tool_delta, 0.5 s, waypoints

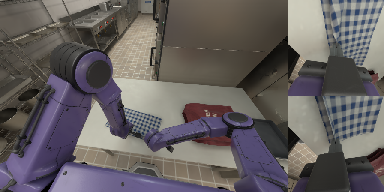R 68 655 185, 9 95 28, 30 -30 90, 2. L -97 655 241, 10 95 28, 54 -29 79, 2. Base. Head 8 50. Camera 691, 0 77 64, 100 0 0

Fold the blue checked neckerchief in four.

R499488511488500500503 L498487511487503500502 B500500500
